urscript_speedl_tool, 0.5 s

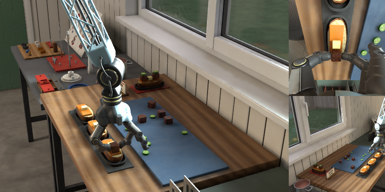R -97 744 1202, 2 100 1, 91 -2 40, 26, tips 0 -27 158, 30 102 174, 0 22 161, -30 100 174. Base. Camera 800, 0 42 91, 100 0 0

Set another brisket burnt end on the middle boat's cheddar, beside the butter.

speedl(in_tool([0.001, 0.001, -0.029, 0.00, 0.00, 0.00]), a=5)
rq_move(192)
set_thumb([0.000, -0.011, 0.000])
set_index([0.000, 0.036, -0.025])
set_middle([0.000, 0.015, -0.002])
set_ring([0.000, 0.040, -0.027])
set_base([0.000, 0.000, 0.000])
